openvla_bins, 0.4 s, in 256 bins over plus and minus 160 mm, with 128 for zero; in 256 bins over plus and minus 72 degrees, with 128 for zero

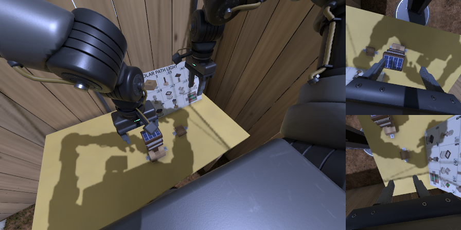R 92 -110 477, 0 64 77, -49 -67 55, 50. L -106 65 403, 0 63 77, -88 37 -30, 91. Base. Camera 630, 0 -64 -77

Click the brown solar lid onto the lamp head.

128 128 128 128 128 128 115 107 158 90 128 128 128 255 128 128 128
